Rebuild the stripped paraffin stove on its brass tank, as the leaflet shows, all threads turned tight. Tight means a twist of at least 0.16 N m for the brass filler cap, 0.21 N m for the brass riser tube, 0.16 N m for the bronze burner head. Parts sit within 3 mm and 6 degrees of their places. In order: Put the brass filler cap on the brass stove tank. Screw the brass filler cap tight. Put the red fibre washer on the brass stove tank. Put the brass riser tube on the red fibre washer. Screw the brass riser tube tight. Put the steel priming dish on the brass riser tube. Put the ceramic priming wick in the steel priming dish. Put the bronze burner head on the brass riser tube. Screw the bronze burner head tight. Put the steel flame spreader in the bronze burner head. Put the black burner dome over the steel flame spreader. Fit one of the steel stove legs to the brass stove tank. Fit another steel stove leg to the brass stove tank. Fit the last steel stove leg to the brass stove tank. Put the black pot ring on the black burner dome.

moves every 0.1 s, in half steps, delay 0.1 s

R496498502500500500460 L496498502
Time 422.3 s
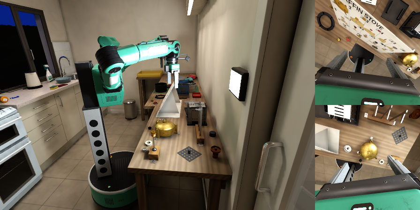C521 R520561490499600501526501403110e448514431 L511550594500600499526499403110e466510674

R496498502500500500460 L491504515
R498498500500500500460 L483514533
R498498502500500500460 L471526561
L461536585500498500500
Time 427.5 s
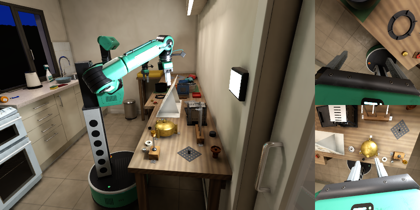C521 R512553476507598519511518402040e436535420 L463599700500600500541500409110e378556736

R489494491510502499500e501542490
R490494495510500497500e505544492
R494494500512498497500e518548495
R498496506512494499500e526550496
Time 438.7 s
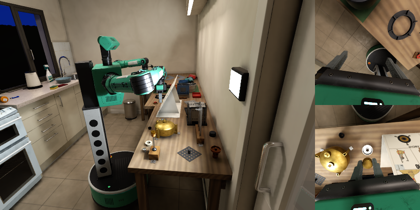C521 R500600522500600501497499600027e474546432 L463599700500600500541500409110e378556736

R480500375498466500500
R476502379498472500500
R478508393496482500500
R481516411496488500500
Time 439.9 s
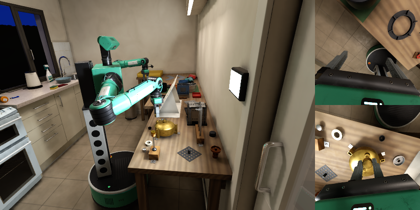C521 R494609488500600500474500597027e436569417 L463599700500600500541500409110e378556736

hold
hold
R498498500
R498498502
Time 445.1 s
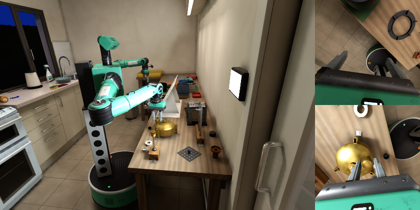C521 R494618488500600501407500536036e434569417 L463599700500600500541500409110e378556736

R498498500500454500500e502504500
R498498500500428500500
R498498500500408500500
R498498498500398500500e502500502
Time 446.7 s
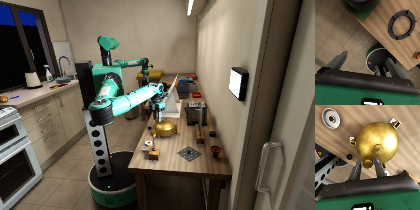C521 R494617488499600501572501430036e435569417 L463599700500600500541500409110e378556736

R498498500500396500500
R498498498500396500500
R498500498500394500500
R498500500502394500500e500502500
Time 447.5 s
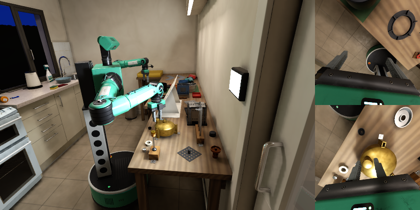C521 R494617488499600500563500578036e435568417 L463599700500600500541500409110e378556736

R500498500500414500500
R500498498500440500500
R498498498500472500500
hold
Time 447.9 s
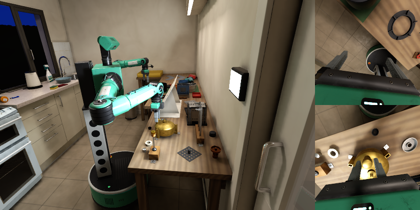C521 R494617488499600500522500597036e435568417 L463599700500600500541500409110e378556736

hold
R498500500500502500464
hold
hold
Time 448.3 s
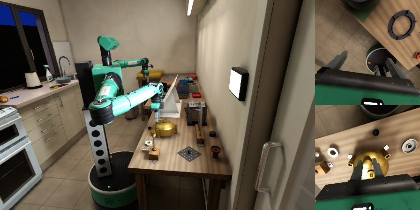C521 R494617488499600500523500597027e435568417 L463599700500600500541500409110e378556736

hold
R498498500500504500500
R498498500500530500500
R498500500500560500500
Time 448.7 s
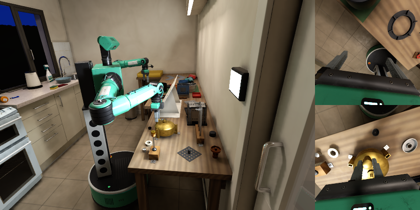C521 R494617488499600500526500596027e435568417 L463599700500600500541500409110e378556736

R498500500500584500500e500506500
R498500500500598500500
R498500500500604500500
R498500500500606500500
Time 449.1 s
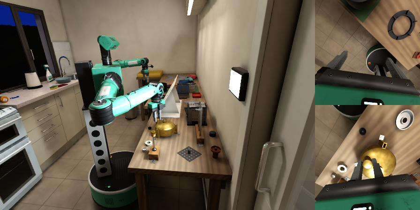C521 R494617488499600501585501553027e435569417 L463599700500600500541500409110e378555736

R498500500500606500500e502500500
R498500500500604500500
R498500500500604500500e502506502
R498500500498606500500
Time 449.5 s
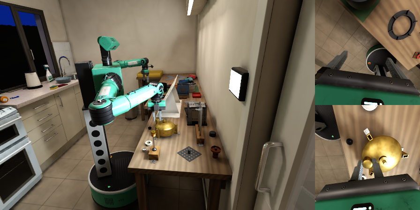C521 R494617488499600501597501477027e435569417 L463599700500600500541500409110e378556736

R498500500498606500500
R498500500500606500500
R498500500500604500500e500506500
R498500500500604500500
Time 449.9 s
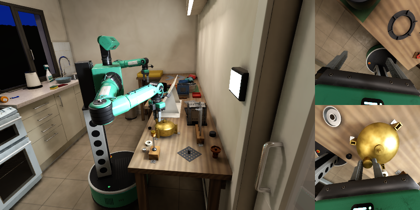C521 R494617488499600501553501415027e435569417 L463599700500600500541500409110e378555736

R498500500500606500500
R498500500500606500500
R498500500500606500500e500504500
R498498500498604500500
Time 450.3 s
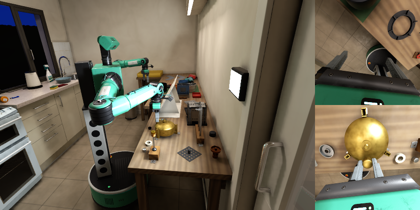C521 R494617488499600501476501403027e435569417 L463599700500600500541500409110e378555736

R498498500498604500500
R498500500500606500500
R498500500500606500500e500504500
R498500500498606500500
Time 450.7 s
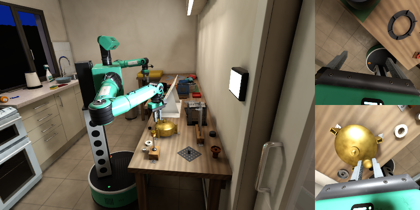C521 R494617488499600501415500448027e435569417 L463599700500600500541500409110e378555736

R498500500500604500500
R498500500500602500500
R498500500500592500500e504502502
R498498500500576500500
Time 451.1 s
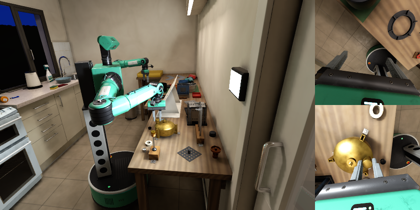C521 R494617488499600500402499519027e435569417 L463599700500600500541500409110e378556736

R498498500500544500500
R498498500500516500500
hold
hold
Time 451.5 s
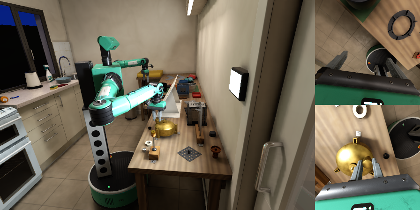C521 R494617488499600500408499539027e435569417 L463599700500600500541500409110e378556736

R498498500500500500510
R498498500500500500509
hold
hold
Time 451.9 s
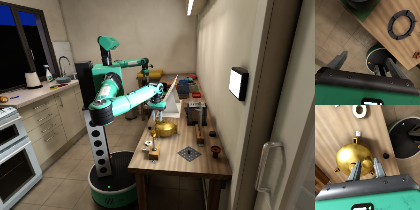C521 R494617488499600500408499539036e435569417 L463599700500600500541500409110e378556736

R498500500500494500500
R498500500500468500500
R498498500500440500500
R498498500500416500500e502504500
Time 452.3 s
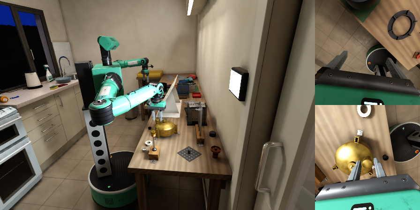C521 R494617488499600500401499517036e435568417 L463599700500600500541500409110e378556736

R498500500500402500500
R498500498500396500500
R498498498500396500500
R498498500502396500500e502500502
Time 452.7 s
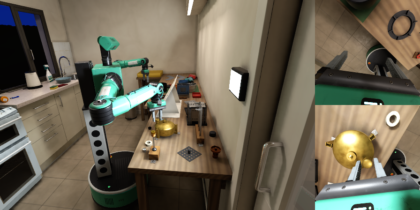C521 R494618488499600500417500445036e435568417 L463599700500600500541500409110e378556736

R498498500502394500500
R498498500500394500500e504502502
R498498500500396500500
R500500500500396500500
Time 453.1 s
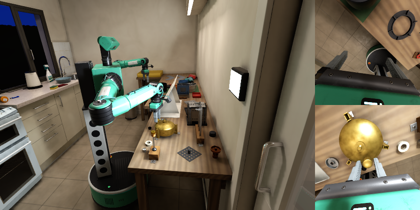C521 R494617488499600501471500404036e435569417 L463599700500600500541500409110e378556736

R498500498500394500500e500504500
R498498500500394500500
R498498500500396500500
R498500498500396500500
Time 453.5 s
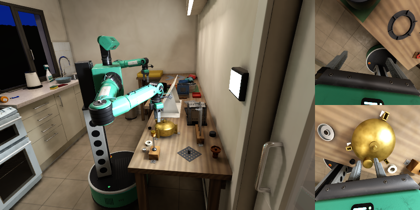C521 R494617488499600501547501412036e435569417 L463599700500600500541500409110e378556736

R498498498500394500500e502500500
R498498500500394500500
R498498500500396500500
R498498500502396500500e500502500
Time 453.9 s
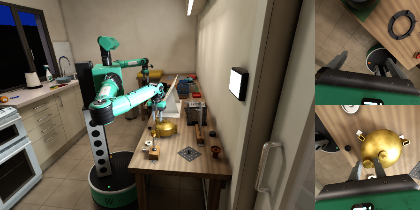C521 R494617488499600500598501481036e435568417 L463599700500600500541500409110e378556736

R498500500502394500500
R498500500500394500500
R498498500500394498500e502500502
R498498500500396498500
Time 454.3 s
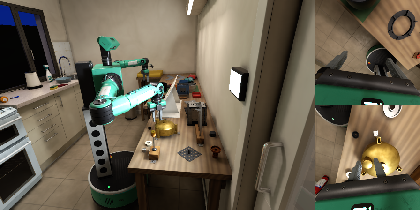C521 R494618488499600500583501556036e435569417 L463599700500600500541500409110e378556736

R498498498500398500500
R498500498500408500500e500504500
R500498500502424500500
R500498500500456500500
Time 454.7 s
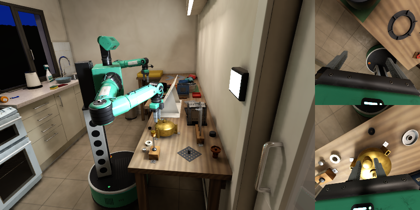C521 R494617488499600501529500596036e435569417 L463599700500600500541500409110e378556736

hold
R498498500500498500500
hold
hold
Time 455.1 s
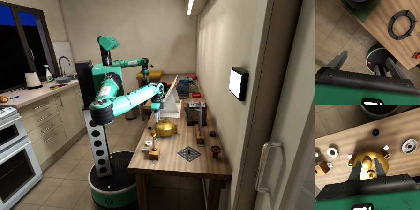C521 R494617488499600500522500597036e435569417 L463599700500600500541500409110e378556736

R498500498500500500464
hold
hold
hold
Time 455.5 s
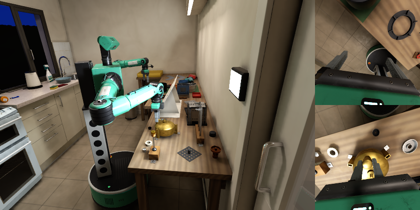C521 R494618488499600500522500597027e435569417 L463599700500600500541500409110e378556736

R498498500500506498500
R498498500500532498500
R498498500500560500500
R498498500500584500500
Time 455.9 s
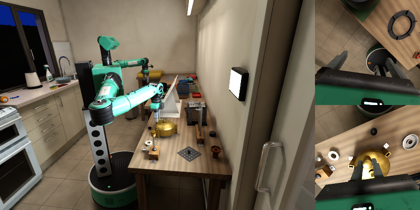C521 R494618488499600500544500590027e435568417 L463599700500600500541500409110e378556736

R498498500500598500500e502502500
R498498500500604500500
R498498500500604500500
R498498500500604500500e502504502
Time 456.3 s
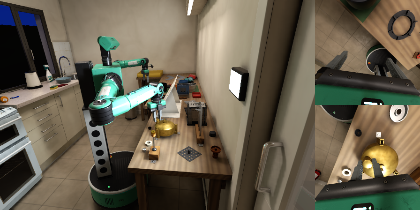C521 R494618488499600501594501535027e435568417 L463599700500600500541500409110e378556736

R498498500500606500500
R498498500500606500500
R498498500500606500500
R498498500500606500500e502500500
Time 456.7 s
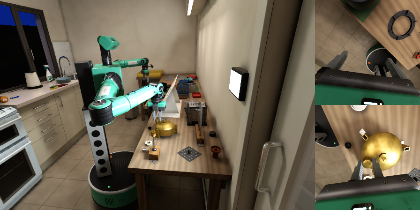C521 R494618488499600501595501468027e435569417 L463599700500600500541500409110e378555736

R498498500500604500500
R498498500500604500500
R498498500500606500500e506500504
R498498500500606500500
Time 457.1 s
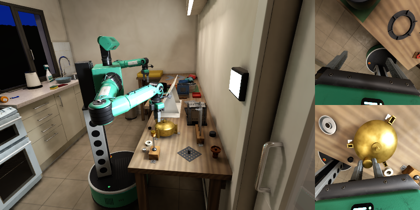C521 R494618488499600501535501406027e435569417 L463599700500600500541500409110e378556736

R498498500500606500500
R498498500500604500500e506498504
R498498500500604500500
R498498500500606500500e502504502
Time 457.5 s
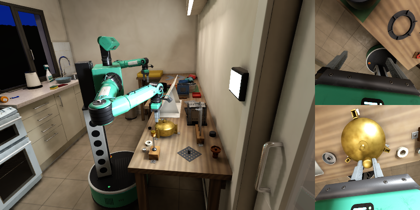C521 R494618488500600501458501409027e435569417 L463599700500600500541500409110e378556736

R498498500500606500500
R498498500500606500500
R498498500500606502500e504502500
R498498500500604502500
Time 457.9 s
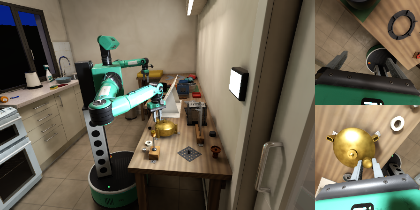C521 R494618488499600501406500466027e435569417 L463599700500600500541500409110e378556736

R498498500500602500500
R498498500498592500500
R498498500498576500500e508498501
R498498500500544500500
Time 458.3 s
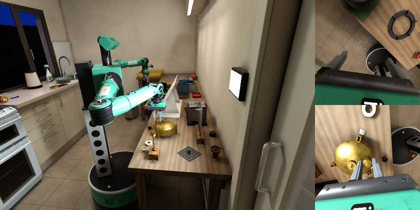C521 R494618488499600500404499526027e435569417 L463599700500600500541500409110e378556736

R498498500500516500500
hold
hold
R498498500500500500510
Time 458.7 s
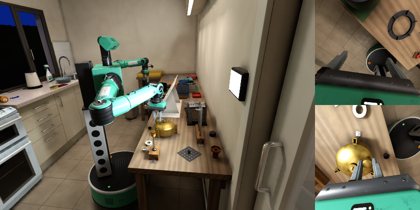C521 R494618488499600500408499539027e435569417 L463599700500600500541500409110e378556736

hold
hold
hold
R498500500500494500500
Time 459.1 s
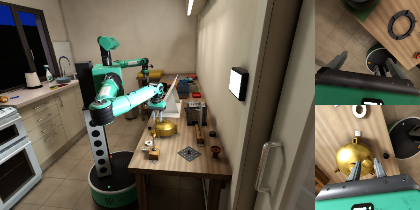C521 R494618488499600500408499539037e435569417 L463599700500600500541500409110e378556736

R498500500500468500500
R498498500500440500500
R498498498502416500500e500502502
R498498498502402500500
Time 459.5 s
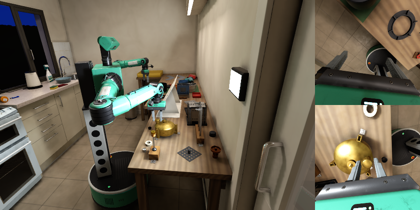C521 R494618488499600500400499509037e435568417 L463599700500600500541500409110e378556736

R498498498500396500500
R498498500500396500500e504502502
R498500500500394500500
R500498500500394500500
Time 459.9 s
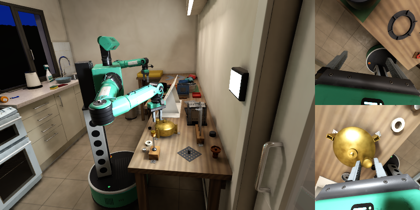C521 R494618488499600501423500437037e435569417 L463599700500600500541500409110e378556736

R498500500500396500500
R498498500500396500500e502502500
R498498498500394500500
R498498498500394500500
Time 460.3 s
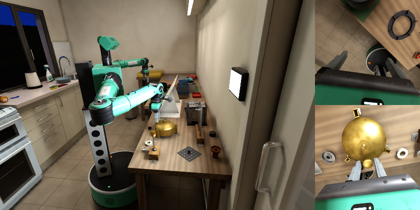C521 R494618488499600500500500400037e435569417 L463599700500600500541500409110e378556736

R498500500500396500500e502502500
R498498500502396500500
R498498500500394500500
R498500500500394500500
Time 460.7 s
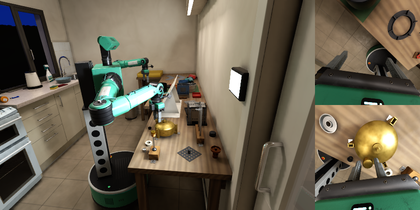C521 R494618488499600501571501430037e435569417 L463599700500600500541500409110e378556736

R498498500500394500500e502502500
R498498498500396500500
R498498498500396500500
R498500500500394500500
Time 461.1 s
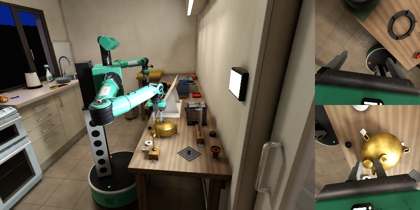C521 R494618488499600500600501500037e435568417 L463599700500600500541500409110e378556736

R498498500500394500500e502502500
R498498500500396500500
R500498500502396500500
R498500500502396500500e500500500
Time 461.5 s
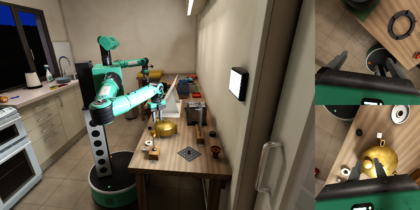C521 R494618488499600500570501571037e435568417 L463599700500600500541500409110e378556736

R498500498500408500500
R498498498500426500500
R498498500500456500500
hold
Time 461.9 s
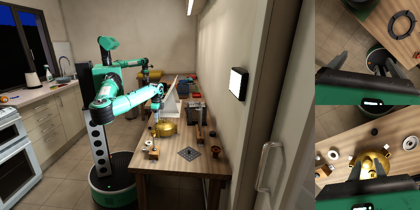C521 R494618488499600500525500597037e435568417 L463599700500600500541500409110e378556736

hold
hold
R498498498500500498463
hold
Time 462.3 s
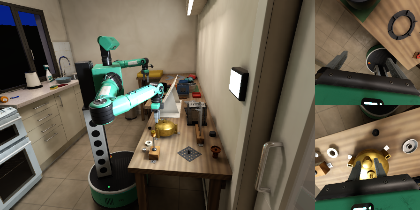C521 R494618488499600500523500597027e435568417 L463599700500600500541500409110e378556736

hold
hold
R498498500500516500500
R498498500500546500500e504504502
